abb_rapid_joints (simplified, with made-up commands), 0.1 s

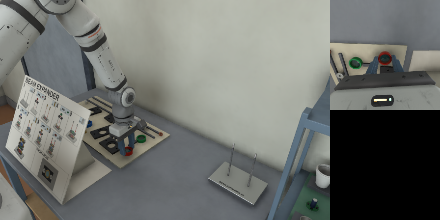R joints -3 45 112 0 23 87, 549 27 36, 0 0 -100, -99 -11 0, 38. Torso joints 558. Base. Camera 93 -557 629, 65 57 -51, 66 -75 0
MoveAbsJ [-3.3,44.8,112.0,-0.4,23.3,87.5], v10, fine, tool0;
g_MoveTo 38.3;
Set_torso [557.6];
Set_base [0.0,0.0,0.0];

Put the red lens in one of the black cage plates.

MoveAbsJ [-7.2,44.2,110.5,-0.3,25.5,95.2], v200, fine, tool0;
g_MoveTo 0.0;
